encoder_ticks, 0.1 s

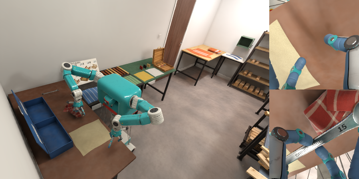R joints 105 59 -100 128 -82 67 78, 352 -178 94, -1 -1 -100, -99 -11 1, 11, tips 0 -12 112, 86 0 116, 0 12 112, -80 0 120. L joints 120 84 -125 139 98 -60 -7, 316 300 105, 0 0 -100, -27 96 0, 45, tips 0 29 123, 96 0 108, 0 -29 123, -96 0 108. Torso joints 381. Base. Camera 868 783 1116, -68 -47 -56, -65 75 15
3245,2721,906,3499,1116,2805,2938,11,0,-12,112,86,0,116,0,12,112,-80,0,120,3419,3001,631,3625,3157,1360,1964,45,0,29,123,96,0,108,0,-29,123,-96,0,108,381,0,0,2048

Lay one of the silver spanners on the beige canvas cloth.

3254,2607,923,3435,1131,2801,3006,0,0,-8,108,86,0,116,0,6,109,-85,0,117,3417,3000,630,3624,3156,1362,1964,45,0,29,123,97,0,108,0,-29,123,-97,0,108,382,0,0,2048
